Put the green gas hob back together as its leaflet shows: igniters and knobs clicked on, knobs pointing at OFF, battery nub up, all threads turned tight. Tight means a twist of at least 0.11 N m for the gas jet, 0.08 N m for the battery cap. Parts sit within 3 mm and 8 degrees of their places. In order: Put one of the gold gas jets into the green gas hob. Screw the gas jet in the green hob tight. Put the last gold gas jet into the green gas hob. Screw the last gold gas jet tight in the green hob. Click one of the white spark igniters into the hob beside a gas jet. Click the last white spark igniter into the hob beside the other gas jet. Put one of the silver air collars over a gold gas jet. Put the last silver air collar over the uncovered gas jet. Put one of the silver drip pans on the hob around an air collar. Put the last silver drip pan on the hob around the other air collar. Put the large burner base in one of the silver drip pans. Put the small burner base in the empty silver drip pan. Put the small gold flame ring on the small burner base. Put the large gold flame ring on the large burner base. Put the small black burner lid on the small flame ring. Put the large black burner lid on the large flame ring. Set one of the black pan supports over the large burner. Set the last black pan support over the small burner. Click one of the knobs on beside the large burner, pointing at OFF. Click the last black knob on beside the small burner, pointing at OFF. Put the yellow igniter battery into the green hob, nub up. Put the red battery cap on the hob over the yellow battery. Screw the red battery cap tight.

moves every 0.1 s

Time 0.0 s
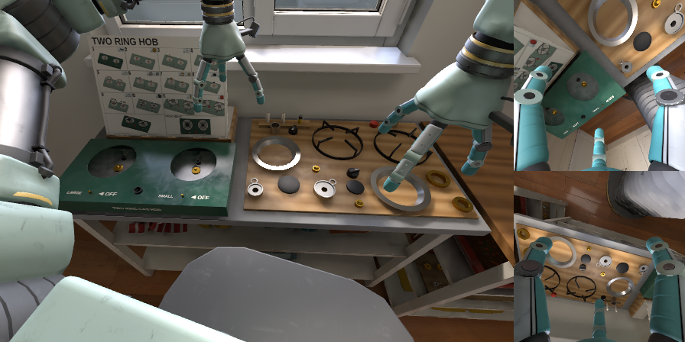C549 R564568317500600500404500529142t500418647i571541647m429541647e618530278 L480572373500600500596500471142t500582647i571459647m429459647e422524334 E517549

R500499499t500501500i499500500m501500500 L500499499
R501508502500499500500t500509500i492496500m508496500 L496499497
R503523508500498500500t500512500i490494500m510494500 L490499494
R506541516500496500500t500511500i491494500m509494500 L479499489
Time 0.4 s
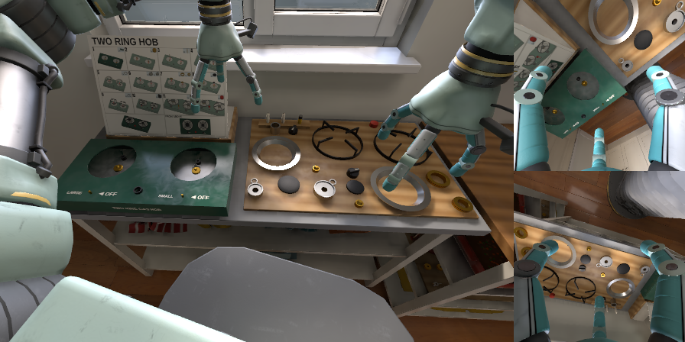C549 R564573319500600500404500527127t500429647i562536647m438536647e618532279 L478572372500600500596500471142t500582647i571459647m429459647e420524334 E517549

R508555523500493500500t500507499i491495499m509495499 L468498484
R510563528500489500500t500506500i491495500m509495500 L457498479
R511565532501486500500t500505500i491495500m509495500 L450498476
R512565532501486500500t500506500i490494500m510494500 L445499474
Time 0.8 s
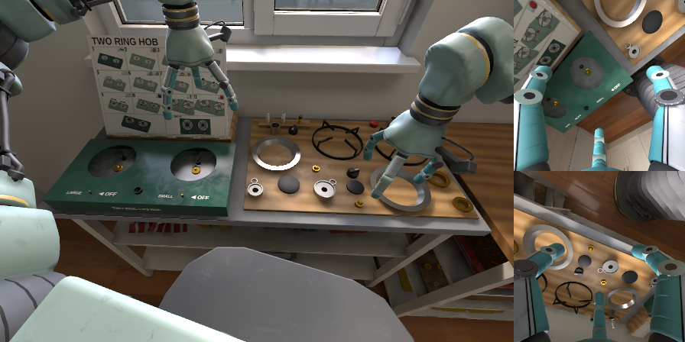C549 R568596330500600499401500514105t500436647i551530647m449530647e619545281 L463572365500600500596500471142t500582647i571459647m429459647e406524328 E517549

R511566530501486500500t500507500i490494500m510494500 L444499473
R509565522501488500500t500508500i490494500m510494500 L447499474
R506561515501489500500t500508500i490494500m510494500 L452498476
R504552508501493500500t500508500i490494500m510494500 L462499480
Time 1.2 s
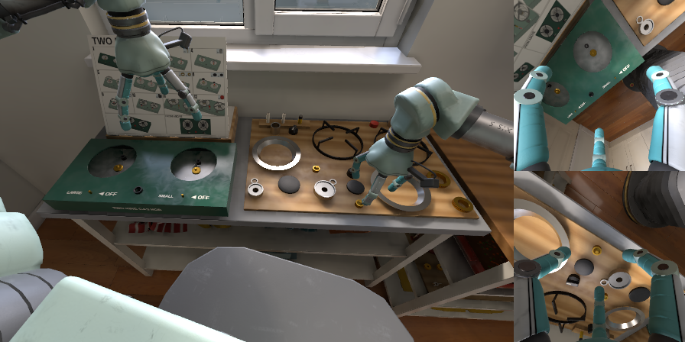C549 R571619338500600499400500499079t500446647i539522647m461522647e617558284 L444572356500600500596500471142t500582647i571459647m429459647e389527317 E517549

R502543504501496500500t500508500i490494500m510494500 L472498485
R501528500t500509500i489494500m511494500 L484499491
R501514499t500512500i489494500m511494500
Rt500512500i490494500m510494500 L499498498
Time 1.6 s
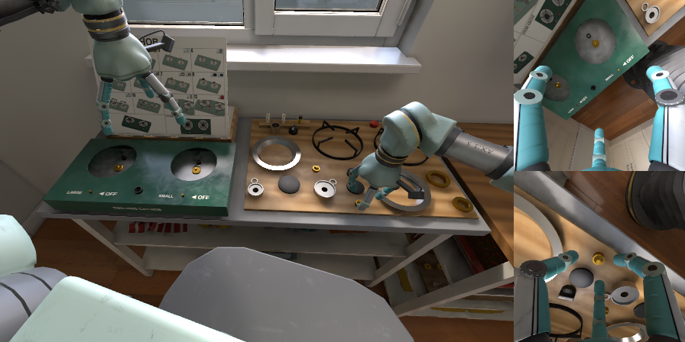C549 R571629339500600500400500497052t500459647i526515647m474515647e616566284 L438572354500600500596500471142t500582647i571459647m429459647e383529312 E517549

Rt500512500i495497500m505497500
Rt500512500i496498500m504498500
Rt500501499i497498499m503498499
Rt500509497i486492494m514492494
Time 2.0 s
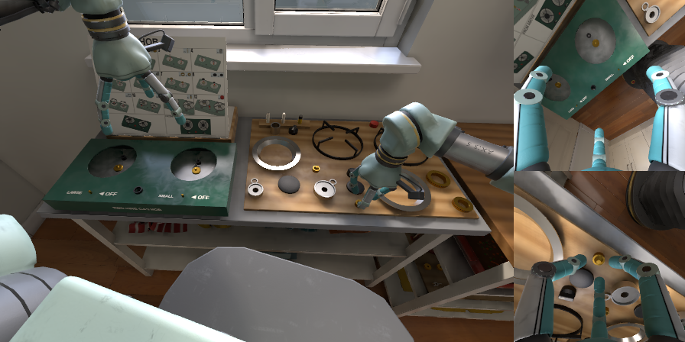C549 R571629339500600500400500497036t500469646i521512646m479512646e616566284 L438572354500600500596500471142t500582647i571459647m429459647e383529312 E517549

Rt500505500i499500500m501500500
R501497498t500503501i503502501m497502501 L501497497
Rt500501501
hold
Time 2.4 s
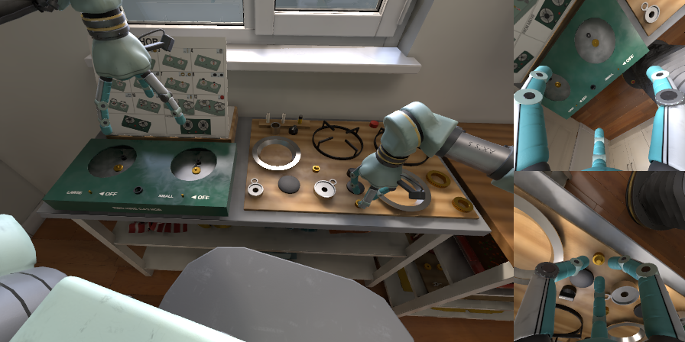C549 R571629338500600500400500497032t500474646i520512646m480512646e616565284 L438571353500600500596500471142t500582647i571459647m429459647e383529312 E517549

hold
hold
R501506499
R501513499
R501521498
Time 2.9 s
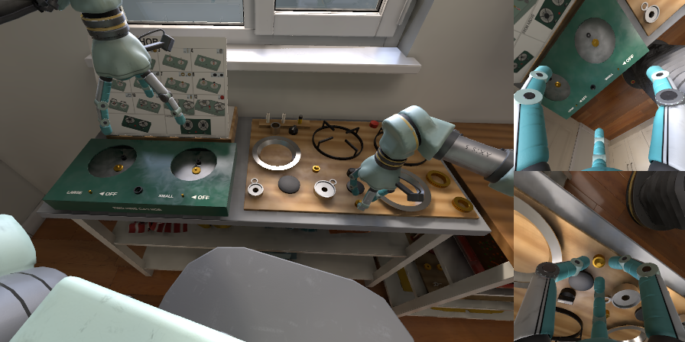C549 R571632338500600500400500497033t500475646i521512646m479512646e616567284 L438571353500600500596500471142t500582647i571459647m429459647e383529312 E517549

R500521499
R500515499
hold
hold
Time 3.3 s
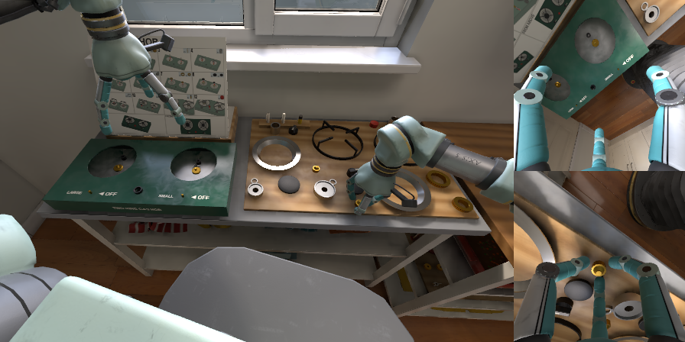C549 R571637339500600500400500497033t500475646i521512646m479512646e615570284 L438571353500600500596500471142t500582647i571459647m429459647e383529312 E517549

hold
Rt500504500i496498500m503498500
hold
Rt500504500i496498500m504498500
Rt500504500i496497500m504498500
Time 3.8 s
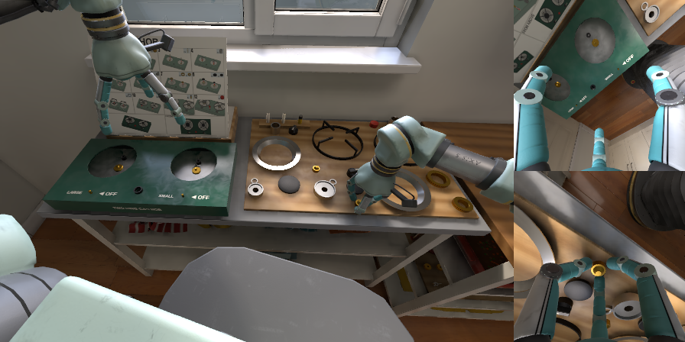C549 R571637339500600500400500497025t500480646i518511647m482510646e615570284 L438571353500600500596500471142t500582647i571459647m429459647e383529312 E517549

Rt500504500i496497500m504498500
Rt500504500i496497500m504497500
R501500499t500499500i495497500m499500500
Ri495497500
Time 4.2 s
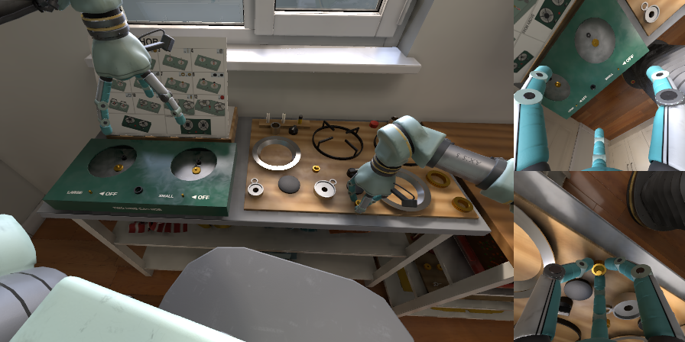C549 R571636339500600500400500497021t500481647i515509647m484510647e616570284 L438571354500600500596500471142t500582647i571459647m429459647e383529312 E517549

Rt500505498i494497497m506496497
Rt500511496i488493493m514492494
Rt500515494i484491490m518489491
Rt500512495i486492492m515490492
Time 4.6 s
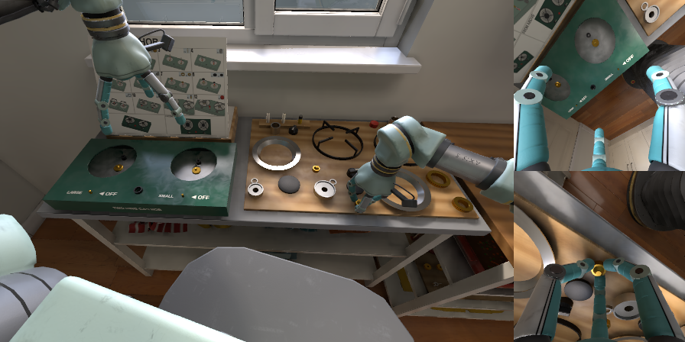C549 R571637339500600500400500497017t500483646i513508646m485509646e616570284 L438571354500600500596500471142t500582647i571459647m429459647e383529312 E517549

R500491499500498499500t500512494i485491491m516489491
R499475499500495499500
R496463501500483500500t500511495i488493493m514491492
R493462503500465500500t500509496i490494495m511492494
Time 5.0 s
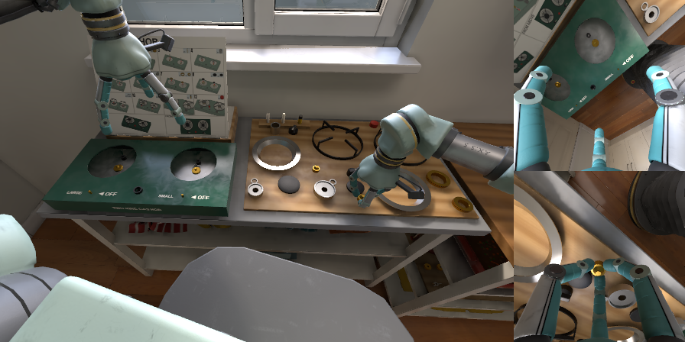C549 R571628339500600500401500485017t500483646i513508646m485509646e616566284 L438571353500600500596500471142t500582647i571459647m429459647e383529312 E517549

R489471504500449500500
R487478505500441500500i490494494m512492493
R486484506500439501500t500511495i488493493m514491492
R486487507500439501500t500512494i486492492m516490491
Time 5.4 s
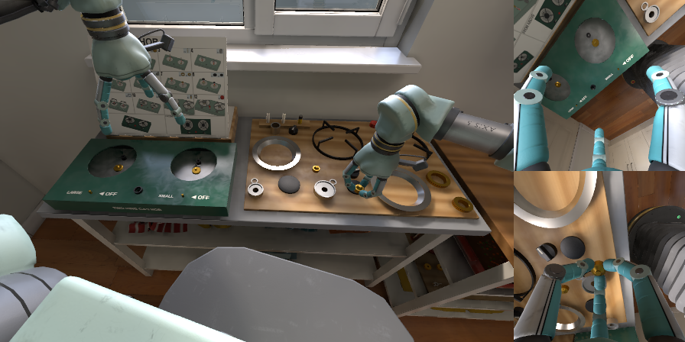C549 R566621341500600500436500424017t500483646i513508646m485509646e613556288 L438571353500600500596500471142t500582647i571459647m429459647e383529312 E517549

R485490507500439500500t500513494
R485492506501439500500m516489491
R485494506500439500500m516489490
R486495506500439500500
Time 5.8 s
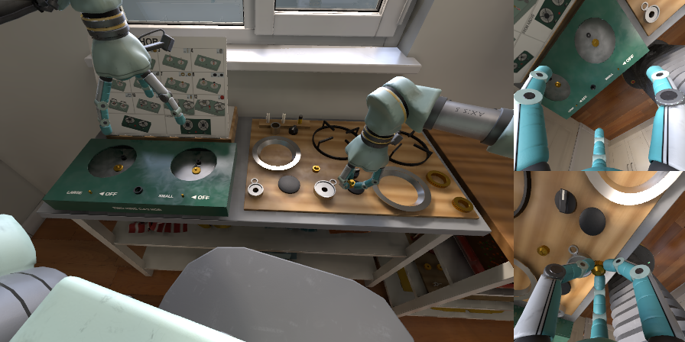C549 R560619344500600500506500400017t500483646i513508646m485509646e609550292 L438571353500600500596500471142t500582647i571459647m429459647e383529312 E517549

R486495507500439500500
R486497506501439501500
R485497506501439501500
R485498506501439500500
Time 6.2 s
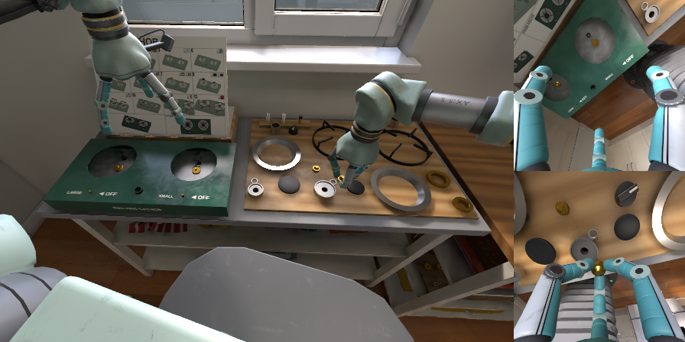C549 R555618347499600500573501432017t500483646i513508646m485509646e604546295 L438571353500600500596500471142t500582647i571459647m429459647e383529312 E517549

R485498506500439500500
R485498506500439500500
R485498507500439500500
R485498507501439500500
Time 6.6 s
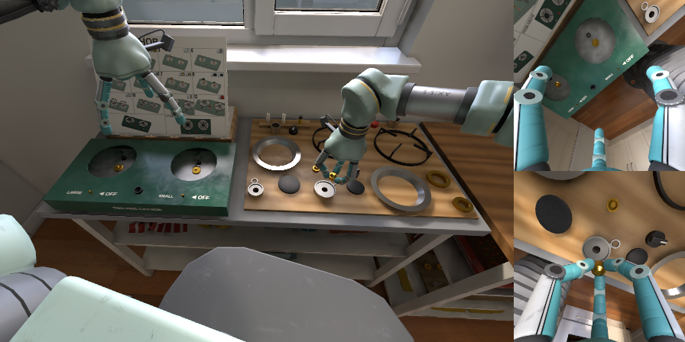C549 R549618349500600500600500500017t500483646i513508646m485509646e598543299 L438571353500600500596500471142t500582647i571459647m429459647e384529312 E517549

R484498508501439500500
R483499508500439500500
R481499508500439500500
R479499509500439500500
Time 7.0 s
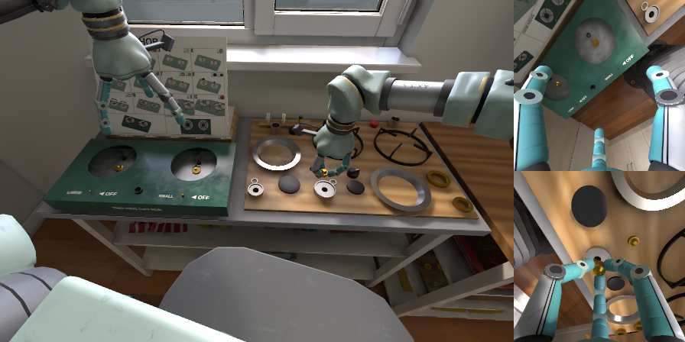C549 R543618353500600500572500569017t500483646i513508646m485509646e590541302 L438571353500600500596500471142t500582647i571459647m429459647e384529312 E517549

R476498510500446500500
R474498512500460500500
R477498511500476500500i487492493
R486499506501489500500t500511495i490493495m514490492
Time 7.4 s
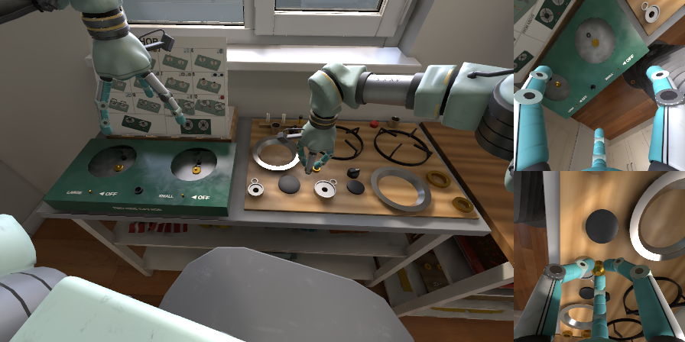C549 R534618357500600499533500594017t500483646i513508646m485509646e581540306 L438571353500600500596500471142t500582647i571459647m429459647e384529312 E517549

Rt500510496i492495496m512492494
hold
R502498498500500501500
Rm512491493
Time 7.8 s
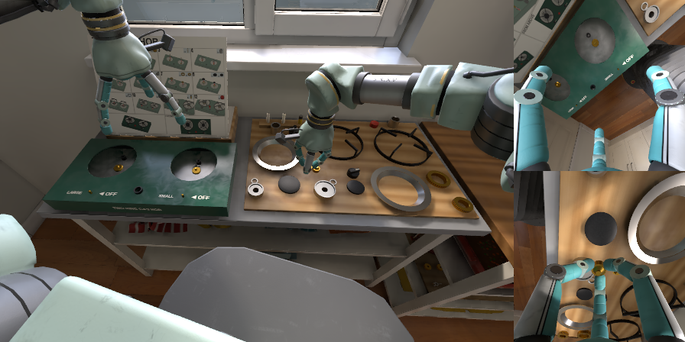C549 R534618357500600500532500595017t500483646i514508646m485510646e580540306 L438571353500600500596500471142t500582647i571459647m429459647e384528312 E517549

hold
hold
B501502504
B503508516
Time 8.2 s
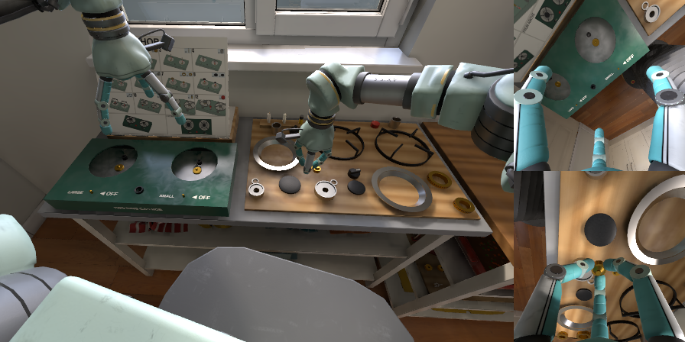C549 R534618358499600500532500595017t500483647i514508646m485509646e580540306 L438571353500600500596500471142t500582647i571459647m429459647e384529313 E517549

B505516533
R497499500 B507524549
B508530561
B509533569
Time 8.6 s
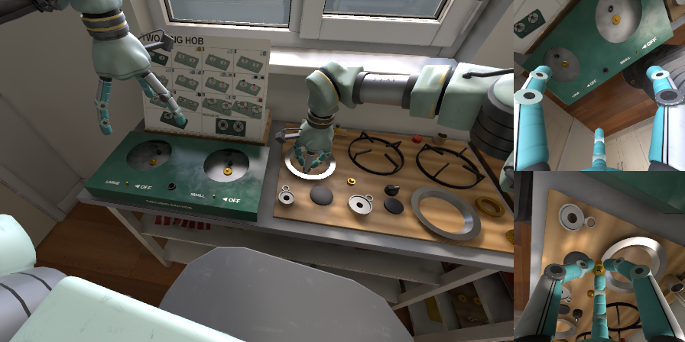C549 R533618357499600500532500595017t500483647i514508646m485509646e582541303 L438571353500600500596500471142t500582647i571459647m429459647e387529314 E517549

R498498498500500499500 B510534571
B509533568
B508529560
B506522547
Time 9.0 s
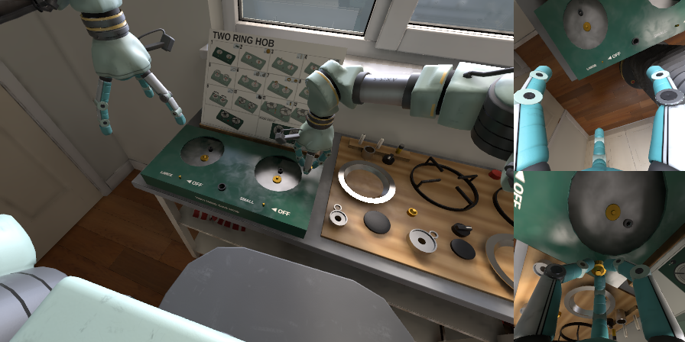C549 R534618357501600500532500595017t500483647i514508646m485509646e583540303 L439572353500600500596499471142t500582647i571459647m429459647e387529312 E517549

B505514530
R504499498 B502507514
B504505512
B508509525
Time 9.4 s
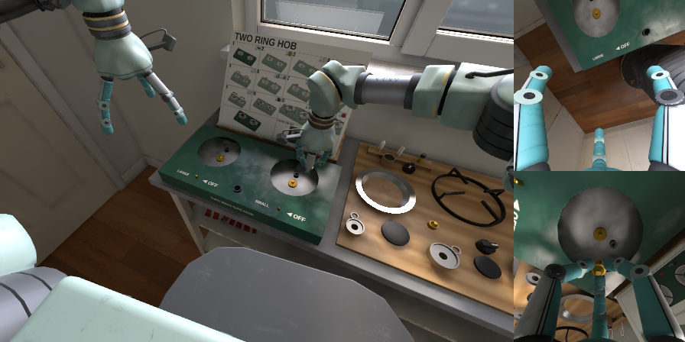C549 R534618358500600500532500595017t500483647i514508646m485509646e581540306 L439571353500600500596500471142t500582647i571459647m429459647e384528313 E517549

B514516542
B518522556
B521527566
B522529571
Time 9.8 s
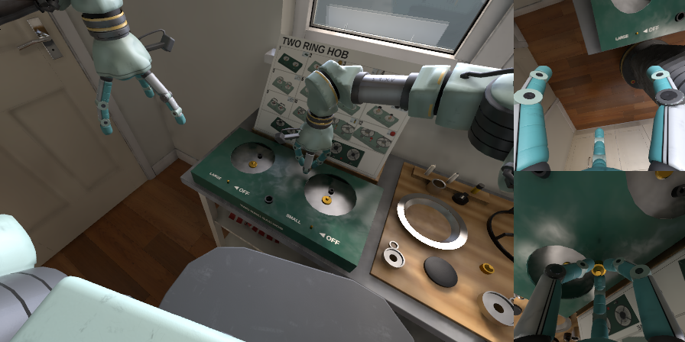C549 R533618357500600500532500595017t500483647i514508646m485509646e582541302 L438572354500600499596500471142t500582647i571459647m429459647e387529313 E517549

B521528570
B519525564
B516521553
B512515538
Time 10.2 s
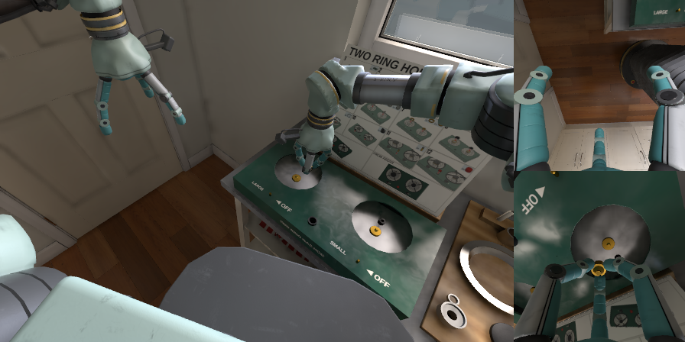C549 R534618357500600500532500595017t500483647i514508646m485509646e582540304 L439571353500600500596500471142t500582647i571459647m429459647e386528312 E517549

Rt501511495i492495496 B506508521
hold
hold
hold
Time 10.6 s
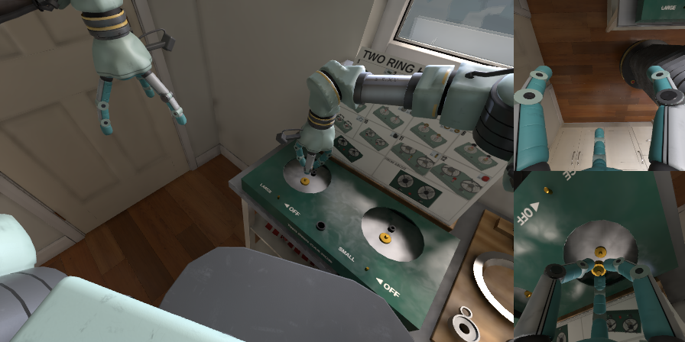C549 R534618357500600500532500595017t500483646i514508646m485509646e580540306 L439571353500600500596500471142t500582647i571459647m429459647e384528312 E517549

hold
hold
hold
hold
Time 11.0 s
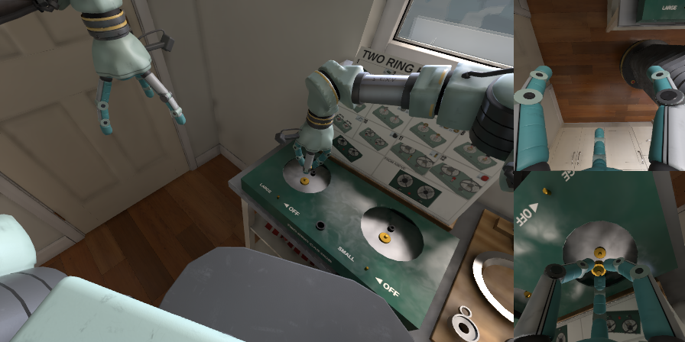C549 R534618357500600500532500595017t500483646i514508646m485509646e580540306 L438571353500600500596500471142t500582647i571459647m429459647e384529312 E517549

hold
hold
E490500
L500499499 E465500
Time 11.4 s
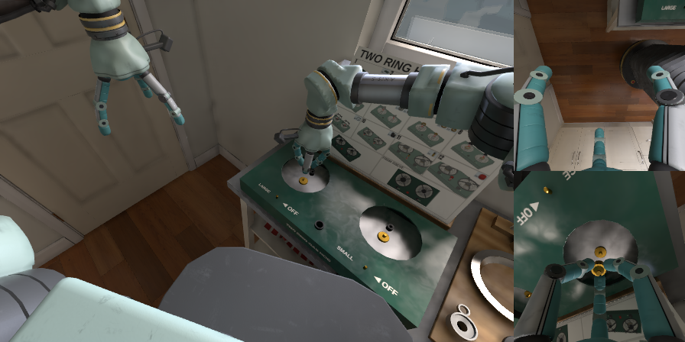C549 R532618358500600500530500595017t500483646i514508646m485509646e578540308 L436571352500600500596500473142t500582647i571459647m429459647e382529310 E516549

E431499
E398499
E379499
E377499
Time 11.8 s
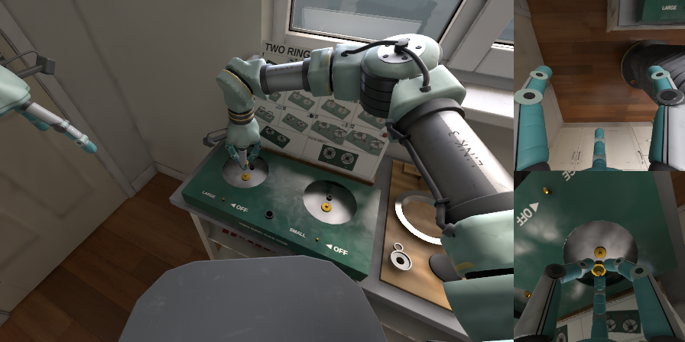C549 R480618361500600500491500600017t500483646i514508646m485509646e542541333 L394571319500600500599500513142t500582647i571459647m429459647e361529258 E493549

E394499
E427499
R501499499
hold
